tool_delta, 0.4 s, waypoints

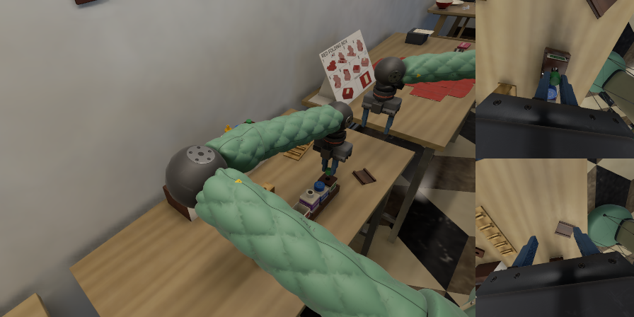R 441 625 875, 0 100 0, 74 0 -67, 70. L 248 682 727, 0 100 0, 73 0 -68, 20. Camera 807, -6 64 77, 100 9 0

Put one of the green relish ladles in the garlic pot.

R500500500500500500499 L499500509500500500494
